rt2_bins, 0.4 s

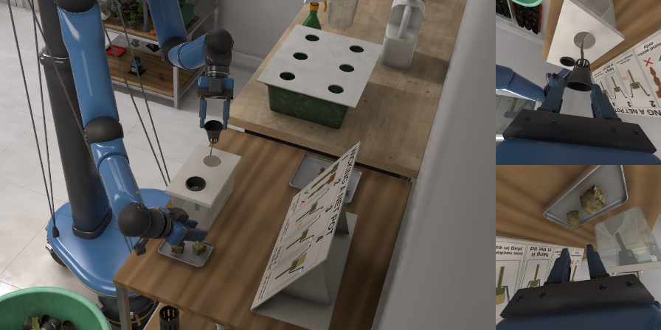R 500 -476 90, 44 63 -65, -82 57 0, 32. L 459 -237 250, 19 -68 -70, 96 27 0, 50. Base. Camera 863 -1458 1249, -18 73 -66, 95 29 6

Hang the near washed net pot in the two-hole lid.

0 128 128 128 128 128 128 167 130 119 93 129 129 128 121 128 128 128
